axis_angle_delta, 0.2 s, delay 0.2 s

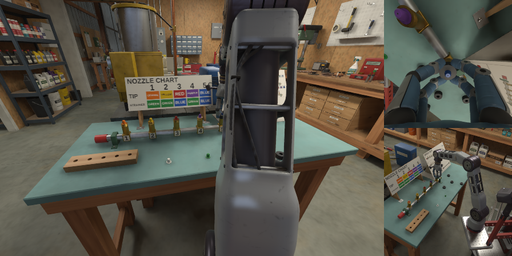R 653 -453 95, 0 1 -100, 38 -93 -1, 9, tips 20 -12 146, 18 13 145, -18 10 145, -18 -10 145. Base. Head -47 27. Camera 312 123 366, 61 -65 -46, -73 -68 0

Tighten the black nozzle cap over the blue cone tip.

position: 0.1 0.0 0.1; rotation: -0.01 0.00 -1.00 50.1; gripper: 0.0; thumb: -0.1 2.0 -1.0; index: 0.0 -2.8 -1.5; middle: 0.0 -2.5 -1.4; ring: 0.0 2.6 -1.5
base: 0.0 0.0 0.0
